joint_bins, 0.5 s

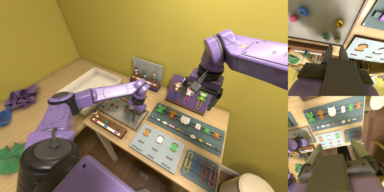R joints 134 1 57 78 113 93 -151, 488 38 286, 0 0 -100, 0 -100 0, 94. L joints 53 59 115 100 38 133 172, 406 293 34, -42 0 -91, 2 -100 0, 25. Torso joints 771. Base. Camera 118 42 654, 57 36 -74, 53 -85 0

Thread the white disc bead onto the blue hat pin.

128 128 128 128 128 128 128 255 123 125 128 124 128 121 130 67 128 128 128 128
